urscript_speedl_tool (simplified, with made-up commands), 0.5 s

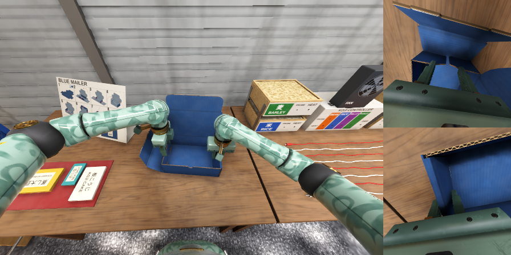R 119 528 324, -2 100 3, -100 -2 6, 22. L -117 481 340, 1 100 0, 8 0 100, 54. Base. Head 0 46. Camera 567, 0 72 70, 100 0 0

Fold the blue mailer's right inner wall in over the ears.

right: speedl(in_tool([0.000, 0.000, -0.010, 0.00, 0.00, 0.00]), a=5)
right: rq_move(223)
left: speedl(in_tool([0.000, 0.000, 0.000, 0.00, 0.00, 0.00]), a=5)
left: rq_move(126)
set_base([0.000, 0.000, 0.000])
set_head([0.00, 0.00])
